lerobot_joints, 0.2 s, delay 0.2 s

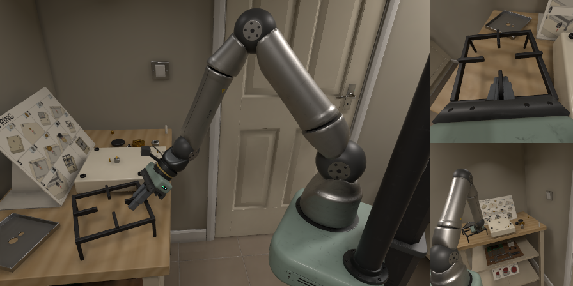R joints -5 36 11 124 122 30 18, 529 246 57, 41 63 -66, 84 -54 0, 8. Torso joints 550. Base. Camera 25 686 582, 43 -78 -45, -87 -50 4
{"j1.pos": -5.4, "j2.pos": 35.6, "j3.pos": 10.9, "j4.pos": 124.3, "j5.pos": 121.8, "j6.pos": 30.5, "j7.pos": 18.3, "grip.pos": 7, "t1.pos": 549.7, "forward.pos": 0.0, "left.pos": 0.0, "turn_left.pos": 0.0}

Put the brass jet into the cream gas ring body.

{"j1.pos": -5.5, "j2.pos": 35.9, "j3.pos": 10.8, "j4.pos": 124.3, "j5.pos": 122.1, "j6.pos": 30.6, "j7.pos": 18.0, "grip.pos": 27, "t1.pos": 549.6, "forward.pos": 0.0, "left.pos": 0.0, "turn_left.pos": 0.0}
